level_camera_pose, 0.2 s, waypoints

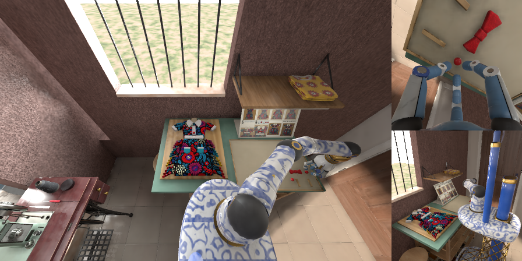R 713 785 311, -1 100 0, -9 0 100, 25, tips 0 -20 146, 18 11 146, -18 10 147. Base. Head 0 52. Camera 828, 0 78 62, 100 0 0
R678696328499600500491500600025t500500500i500500500m500500500 B500500500 E500500

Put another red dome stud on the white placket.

R677700328499600500491500600025m499500499 E501500
